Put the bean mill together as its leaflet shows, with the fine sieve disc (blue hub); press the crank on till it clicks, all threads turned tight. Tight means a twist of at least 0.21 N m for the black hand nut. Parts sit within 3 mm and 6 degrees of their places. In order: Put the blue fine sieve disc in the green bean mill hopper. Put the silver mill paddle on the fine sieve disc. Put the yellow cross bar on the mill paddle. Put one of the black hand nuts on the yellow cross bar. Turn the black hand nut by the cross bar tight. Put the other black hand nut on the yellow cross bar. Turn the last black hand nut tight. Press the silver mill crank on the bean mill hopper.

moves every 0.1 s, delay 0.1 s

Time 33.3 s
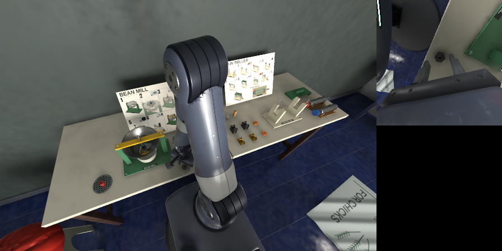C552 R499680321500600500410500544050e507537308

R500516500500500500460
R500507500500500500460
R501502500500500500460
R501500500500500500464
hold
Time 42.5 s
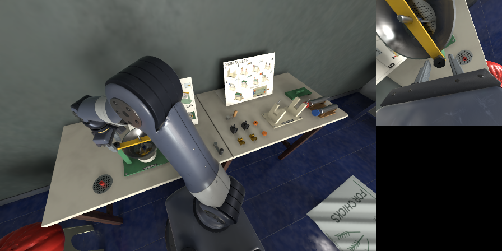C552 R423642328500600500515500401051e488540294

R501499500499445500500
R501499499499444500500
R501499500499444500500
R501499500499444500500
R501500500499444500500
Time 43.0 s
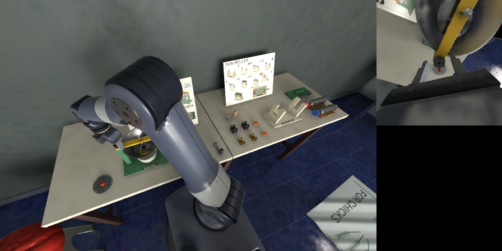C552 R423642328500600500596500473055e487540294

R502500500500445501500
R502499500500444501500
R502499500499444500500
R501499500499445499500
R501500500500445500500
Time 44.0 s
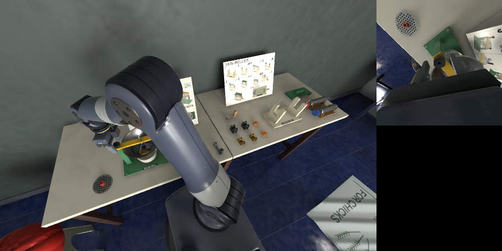C552 R423642328500600500477500597055e488540294

R501499500500444500500
R502499500499444500500
R502500500499444500500
R501500500499445501460
R501499500500449501460
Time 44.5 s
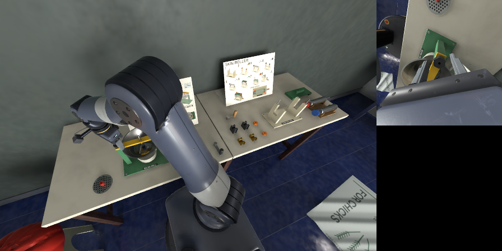C552 R423642328500600500404500528055e488540294

R502499500500458500460
R502499499500475500460
R501499500500491500467
hold
hold
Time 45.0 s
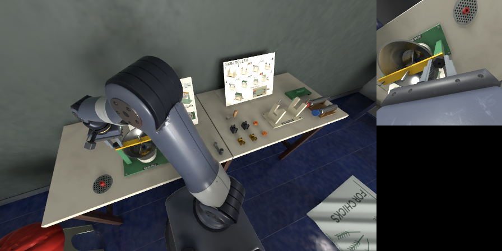C552 R423642328500600500402500478028e488540294

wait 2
R501499500500518500500
R501499500500537500500
R501499500501548500500
R501499500501553500500
R501499500501555500500
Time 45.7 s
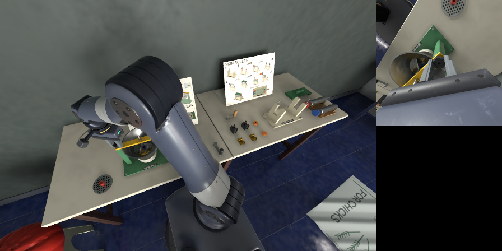C552 R423642328500600500405500532028e488540294

R501499500501556500500
R502499500501556500500
R502499500501556500500
R502499500501556500500
R502499500501556500500
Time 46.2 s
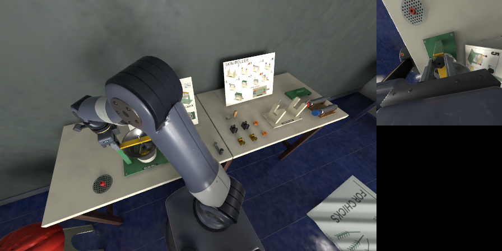C552 R423642328500600500470500595028e488540294

R502500500501556500500
R502500500501556500500
R502500500501556500500
R502500499501556499500
R502500499501556499500
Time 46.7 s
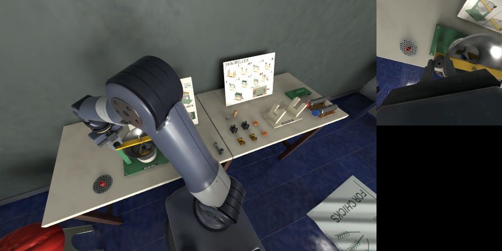C552 R423642328499600499575501566028e488540295

R502500499501555499500
R502500499501556499500
R502500499501556499500
R501500499501556499500
R501500499501557499500
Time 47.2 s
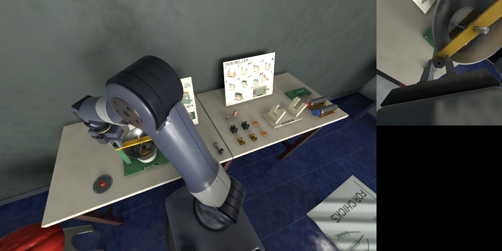C552 R423642328499600500595501469028e488540294

R501500499500556499500
R501500499500556500500
R501500499500556500500
R501500499500555500500
R501500500501551500500
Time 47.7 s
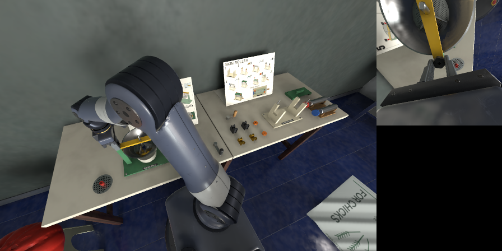C552 R423642328500600500521500402028e488540294

R501500500501543500500
R501500500501526500500
hold
hold
hold
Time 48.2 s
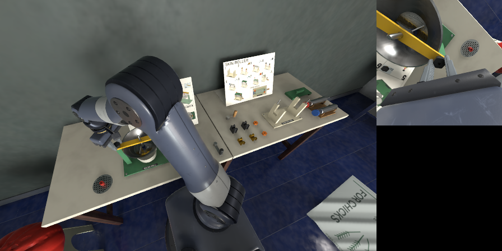C552 R423642328500600500471500404028e488540294

R501500500500480500527
R501500500500460500500
R501499500500450500500
R501499499500446500500
R501499500500444500500
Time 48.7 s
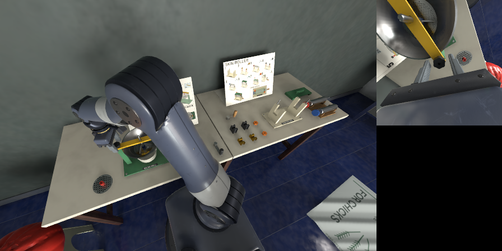C552 R423642328500600500518500402052e488540294

R502499500500444500500
R502499500499444500500
R501499500499445500500
R501499500499444500500
R501499500499444500500
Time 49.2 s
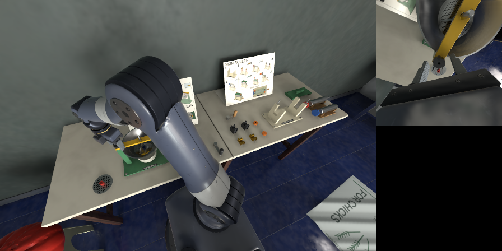C552 R423642328500600500594500466055e488540294

R501499500499444500500
R501499500499444500500
R502499500500445501500
R502500500500444501500
R502499500499444500500
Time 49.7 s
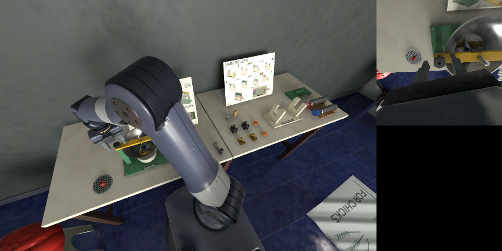C552 R423642328500600500569500572055e488540294

R501499500499445500500
R501499500500445500500
R501499500500444500500
R501499499500444500500
R501500500499444500500
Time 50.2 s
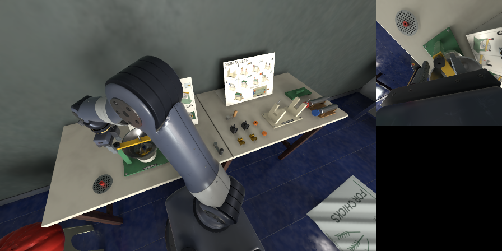C552 R423642328500600500473500596055e488540294

R501500500499444500500
R501499500500444500500
R502499500500444500500
R502499500499445500460
R501499500499448500460
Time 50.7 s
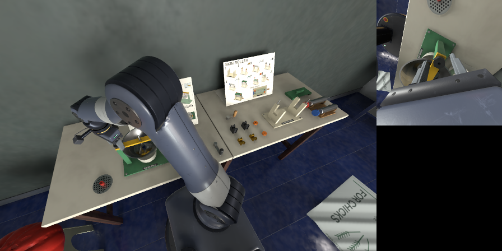C552 R423642328500600500403500526054e488540295

R501499500500453501460
R501500500500471501460
hold
hold
hold
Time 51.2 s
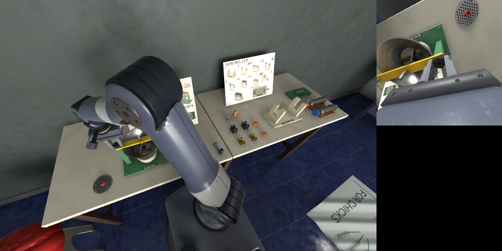C552 R423642328500600500404500471028e488540294

R501499500500520500500
R501499500500540500500
R501499500500551500500
R501499500501554500500
R501500500501555500500
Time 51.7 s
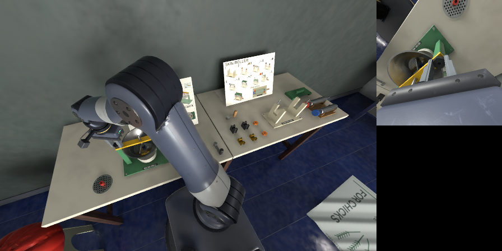C552 R423642328500600500404500529028e488540294

R501500500501556500500
R501500500501556500500
R501500500501556500500
R502500500501556500500
R502500500501556500500
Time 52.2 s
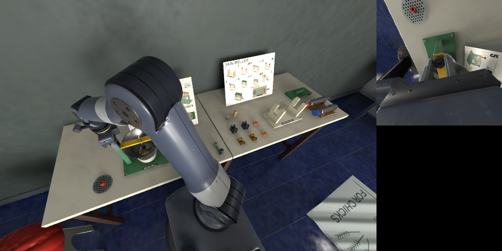C552 R423642328500600500466500594028e487540294

R502500500501556500500
R501500500501556500500
R501500500501555500500
R501500500501556500500
R501500500501557500500
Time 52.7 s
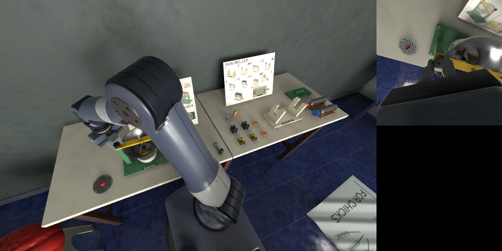C552 R423642328500600499572501569028e488540295

R502500500501556499500
R502500500501556499500
R501500499501556499500
R501500499501555499500
R501500499501555499500
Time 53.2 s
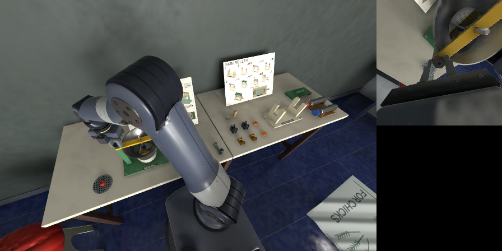C552 R423642328499600500596500472028e488540294

R501500499501556499500
R501500499500556500500
R501500499500556500500
R501500500501555500500
R501500500501552500500
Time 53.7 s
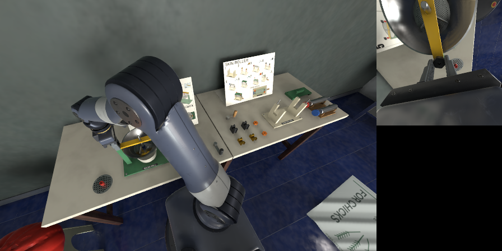C552 R423642328500600500525500403028e487540294

R501500500501547500500
R501500500501528500500
R501500500501510500500
hold
hold
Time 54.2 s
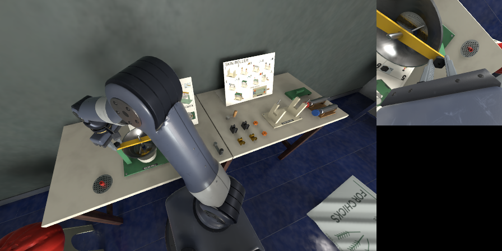C552 R423642328500600499471499404028e487540295

R501500500500480500527
R501500500500460500500
R501499500500449500500
R501499499500445500500
R501499500500444500500
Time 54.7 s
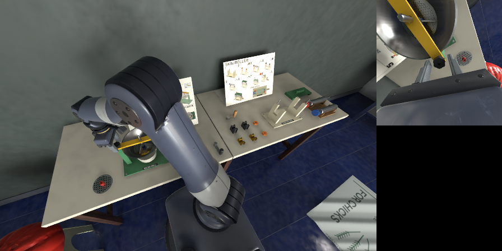C552 R423642328500600500518500402048e487540295

R502499500499445500500
R502499500499445500500
R501499500499444500500
R501499500499443500500
R501499500499444501500
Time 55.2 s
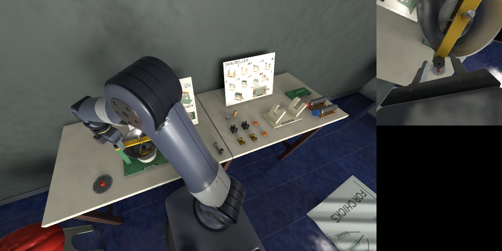C552 R423642328501600500597499476055e487540294

R502499500499444501500
R502499500500445500500
R501500500500445500500
R501500500499444500500
R501499500499444500500
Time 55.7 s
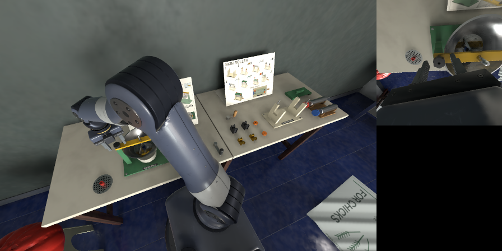C552 R423642328500600500570500572055e488540295

R501499500500444500500
R501499499500444500500
R502499499499444500500
R501499500499444500500
R501499501500445500500
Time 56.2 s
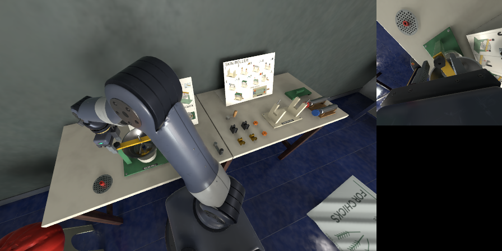C552 R423642328500600500473500596055e488540294

R501500500500444500500
R502499499499444500500
R502499500499444500500
R501499500499445500460
R501500500500448501460
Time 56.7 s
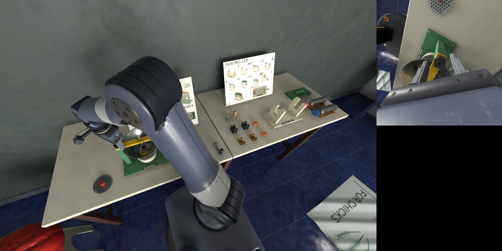C552 R423642328500600500406501534055e488540294

R501500500500453501460
R502499500500472500460
R501499500500490500500
hold
hold
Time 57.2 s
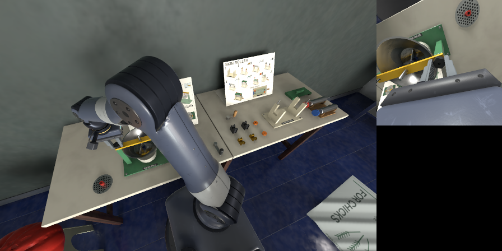C552 R423642328500600500404500471027e488540294

hold
hold
R501499500500520500500
R501499500500540500500
R501499500500551500500
R501499500501554500500
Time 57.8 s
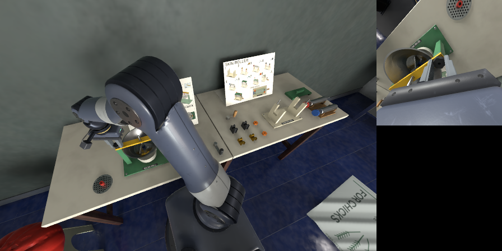C552 R423642328500600500400500509027e488540294

R501499500501556500500
R502499500501556500500
R502499500500556500500
R502499500501556500500
R502499500501555500500
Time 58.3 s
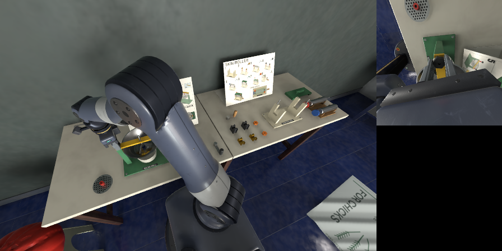C552 R423642328500600500467500594027e488540294

R502499500501556500500
R502499500501556500500
R502499499501556500500
R502499499501556500500
R502499499501556500500
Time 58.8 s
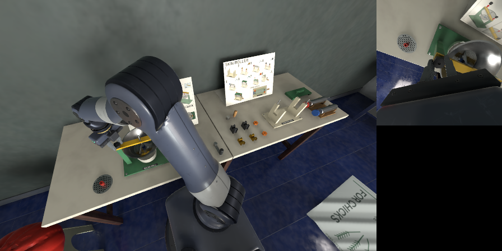C552 R423643328500600500564501577027e488540294

R502499499501556500500
R502499499501556499500
R502499499501556499500
R501499499501555499500
R501499499501556500500
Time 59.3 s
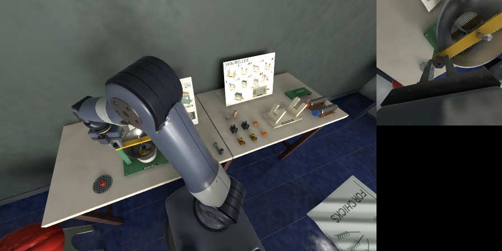C552 R423643328500600500599500483027e488540294

R501499499500556500500
R501499499500556500500
R501499499500556500500
R501499499501556500500
R501499499501555500500
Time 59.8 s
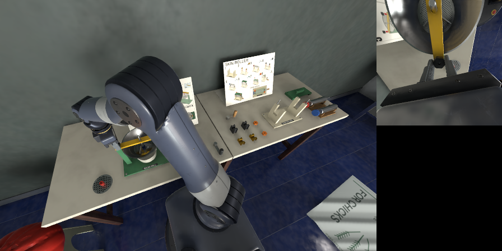C552 R423643328500600500545500411027e488540294

R501499499501553500500
R501499500500547500500
R501499500500529500500
hold
hold
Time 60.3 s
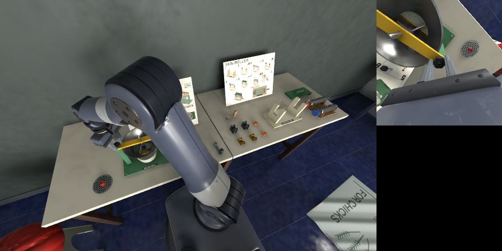C552 R423643328500600499471500404027e487540295

hold
R501499500500478500528
R501499500500456500500
R501499499500447500500
R502499499499445500500
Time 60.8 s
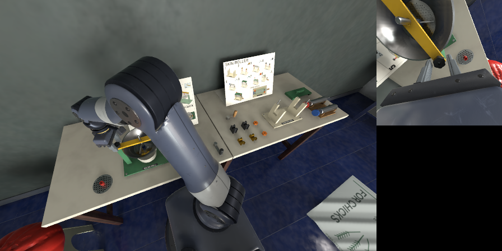C552 R423643328500600500522500402048e487540294

R502500500499444500500
R501500501499445500500
R501499500499445500500
R501499500499444501500
R502499500499444501500
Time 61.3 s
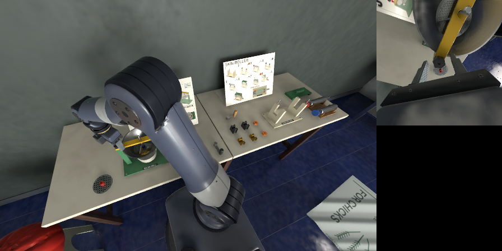C552 R423643328500600500595500470055e487540295

R502499500500445500500
R501499499500444500500
R501499499499444500500
R501499500499444500500
R501500500500445500500
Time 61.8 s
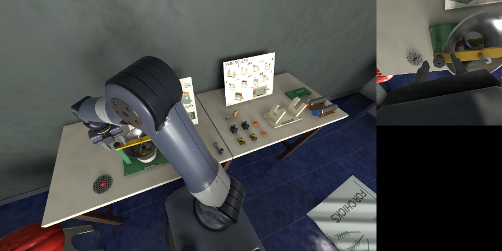C552 R423642328500600500574500567055e487540294

R501500500500444500500
R501499500499444500500
R502499500499444500500
R502499500499444500500
R501499500500444500500
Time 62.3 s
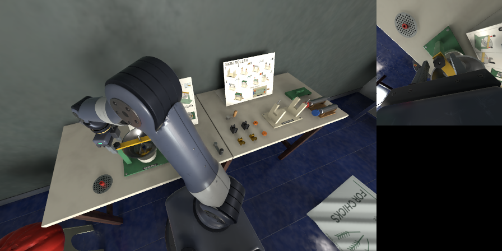C552 R423643328500600500479500598055e487540295

R501499500500445500500
R501499500499445500500
R501499500499444500500
R501500500499444501500
R502500500500445501460
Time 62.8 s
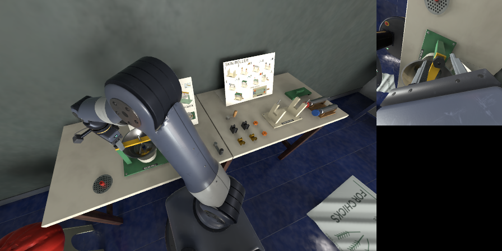C552 R423643328500600500405500532055e487540295

R502499500500445500460
R501499499500450500460
R501499500500469500460
R502499500500489500467
R501499500
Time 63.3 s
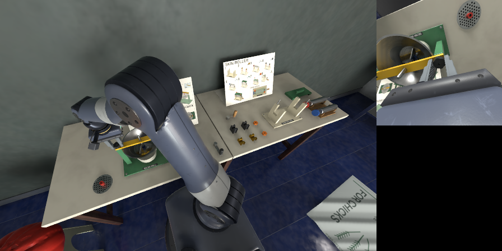C552 R423643328500600500407500464028e487540294

hold
R501499500500503500500
R501499500500518500500
R501499500500535500500
R501499500500547500500
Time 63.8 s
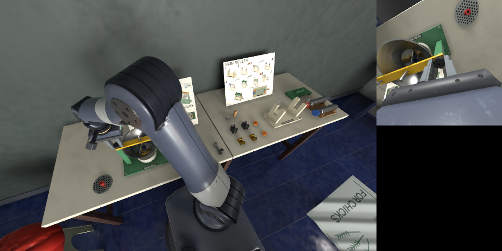C552 R423643328500600500402500482027e487540294

R501499500501552500500
R501499500501555500500
R502499500501556500500
R502499500501555500500
R502499500501556500500
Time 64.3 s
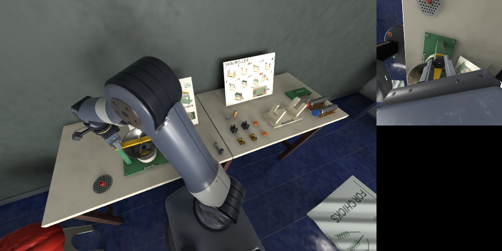C552 R423643328500600500439500579027e488540294

R502499500501556500500
R502499500501556500500
R502499500501556500500
R502499500501556500500
R502499499501556500500
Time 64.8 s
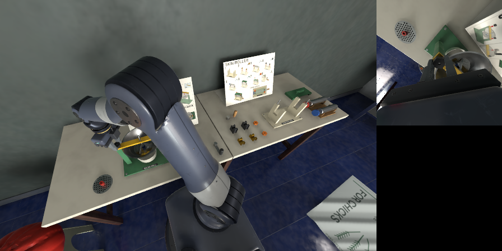C552 R423643328500600499528501596027e487540295

R502499499501556500500
R502499499501556499500
R502499499501556499500
R502499499501556500500
R502499499501555500500
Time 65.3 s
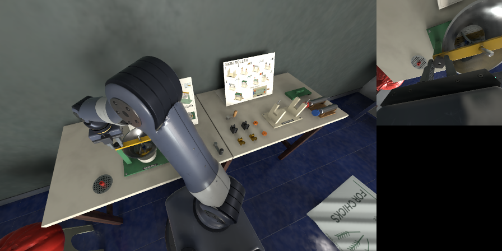C552 R423643328500600500597500525027e488540295

R502499499501551499500
R501499499500545499500
R501499499500537500500
R501499499500531500500
R501499499500529500500
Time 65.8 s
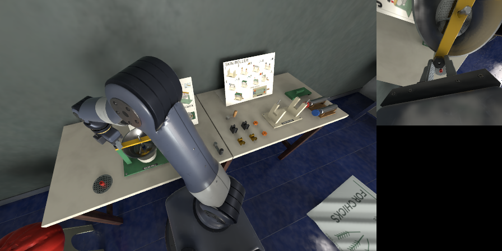C552 R423643328500600500581500441027e487540294

R501499500500529500500
R502499500500529500500
R502499500501526500500
R502499500500517500500
R502499499500507500500
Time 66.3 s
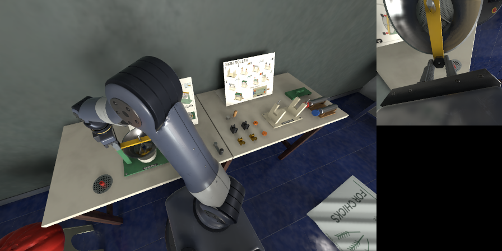C552 R423643328500600500547500412027e488540294

hold
hold
R501499500500502500510
hold
hold
hold
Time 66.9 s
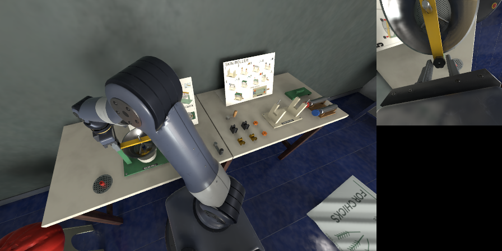C552 R423643328500600500545500411037e488540295

R501497499500499500513
R502485500500497500500
R503469501500494500500
R508457505500489500500
R514454509500485500500
